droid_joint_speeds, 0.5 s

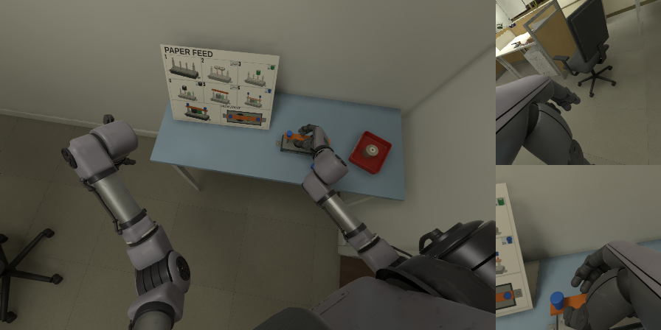R joints -22 11 107 -25 -41 101, 417 -369 134, 59 26 -77, 41 -91 0, 28, tips 16 27 123, 23 70 125, 5 70 124, -11 40 65, -27 38 59. L joints 29 -9 90 133 106 -105, 579 219 239, 14 -1 -99, -3 -100 0, 96, tips 15 12 123, 26 -105 124, 5 -106 125, -16 -106 122, -40 -102 103. Torso joints 582. Base. Camera 205 -27 887, 27 -16 -95, -51 -86 0

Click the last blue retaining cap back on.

[-0.43, 0.04, -0.18, -0.75, 0.13, 1.11, 0.64, -0.001, 0.001, 0.000, 0.000, 0.001, 0.001, 0.000, 0.001, 0.000, 0.000, 0.000, -0.001, 0.000, 0.002, 0.001, 0.00, 0.00, 0.00, 0.00, 0.00, 0.00, 0.00, 0.000, 0.000, 0.000, 0.000, 0.000, 0.000, 0.000, 0.000, 0.000, 0.000, 0.000, 0.000, 0.000, 0.000, 0.000, 0.000, 0.000, 0.000, 0.000]
